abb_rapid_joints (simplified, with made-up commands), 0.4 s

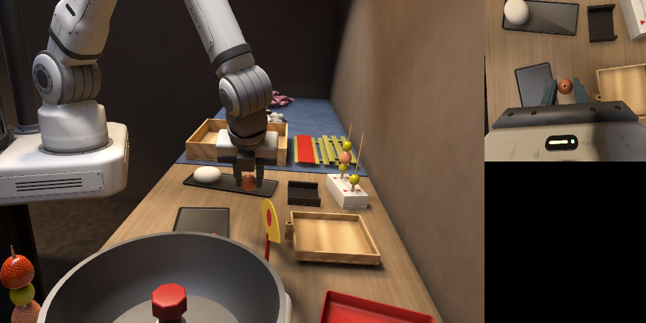R joints 47 33 117 34 48 37, 420 -246 115, 18 42 -89, 93 -37 1, 31. Torso joints 546. Camera 222 -904 411, 25 90 -35, 97 -26 3
MoveAbsJ [46.6,32.6,116.9,34.3,47.9,37.5], v10, fine, tool0;
g_MoveTo 30.7;
Set_torso [545.8];

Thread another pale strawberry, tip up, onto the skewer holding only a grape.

MoveAbsJ [38.8,29.9,110.6,38.9,45.6,57.9], v300, fine, tool0;
g_MoveTo 29.7;
